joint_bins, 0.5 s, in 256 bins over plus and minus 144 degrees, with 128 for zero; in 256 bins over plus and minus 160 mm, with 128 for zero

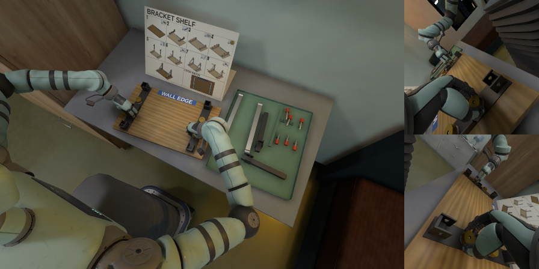R joints 47 46 -41 98 99 -76 -10, 486 -122 37, 0 -1 -100, 24 97 -1, 18, tips 8 24 104, 21 54 105, 5 56 104. L joints 67 69 -77 102 126 -51 -44, 453 193 35, 0 1 -100, -4 100 1, 19, tips 17 -23 105, 20 -56 106, 5 -53 105. Torso joints 233. Base. Camera 235 -331 833, 31 22 -92, 46 -89 -5

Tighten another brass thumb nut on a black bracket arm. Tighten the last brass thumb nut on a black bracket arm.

124 127 128 139 101 126 171 9 131 128 128 128 128 128 128 126 127 130 119 130 115 142 100 108 2 124 125 126 128 131 127 128 128 128 129 128 128 128
